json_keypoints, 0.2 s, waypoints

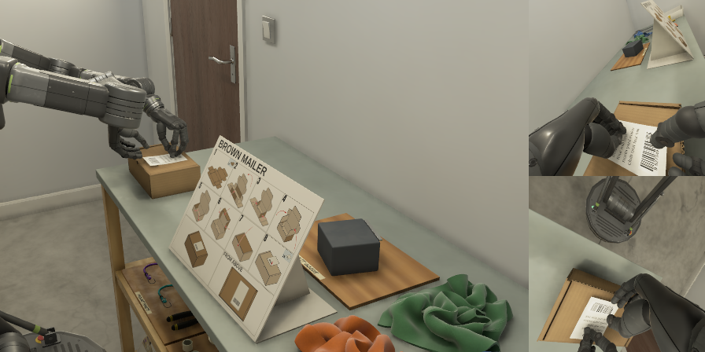R 426 -3 935, 79 -1 -62, -59 29 -76, 19, tips 15 30 124, 21 64 126, 4 64 125, -12 64 122, -27 66 109. L 517 -13 912, -5 -24 -97, -66 73 -15, 0, tips 13 -44 120, 24 -49 125, 3 -49 124, -13 -50 121, -28 -53 109. Base. Camera -1 -1683 1571, 41 83 -39, 90 -45 -1
{"right": {"points": [331.5, -2.5, 1009.5, 437.5, -9.0, 950.2, 414.4, 2.2, 920.6], "thumb": [15.3, 30.1, 124.3], "index": [20.7, 64.1, 125.6], "middle": [4.0, 64.3, 125.1], "ring": [-12.3, 64.4, 121.8], "little": [-27.3, 66.2, 109.3]}, "left": {"points": [523.9, 16.2, 1028.0, 510.8, -5.5, 910.3, 524.1, -20.2, 913.2], "thumb": [13.2, -44.2, 120.3], "index": [23.8, -49.1, 125.4], "middle": [2.6, -49.4, 124.5], "ring": [-12.6, -50.5, 121.3], "little": [-27.6, -53.1, 109.4]}, "base": [0.0, 0.0, 0.000]}

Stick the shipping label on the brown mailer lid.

{"right": {"points": [312.9, -18.9, 1020.5, 418.1, -33.7, 961.3, 395.7, -20.7, 931.4], "thumb": [15.3, 30.4, 124.3], "index": [20.7, 64.0, 125.6], "middle": [3.9, 64.2, 125.1], "ring": [-12.3, 64.5, 121.8], "little": [-28.0, 66.1, 109.2]}, "left": {"points": [524.0, 17.7, 1021.9, 509.6, -3.5, 904.3, 523.0, -18.3, 907.0], "thumb": [13.1, -42.3, 120.9], "index": [24.3, -50.7, 126.2], "middle": [1.9, -52.3, 126.3], "ring": [-12.7, -51.3, 121.8], "little": [-27.6, -53.4, 109.4]}, "base": [0.0, -0.1, 0.000]}
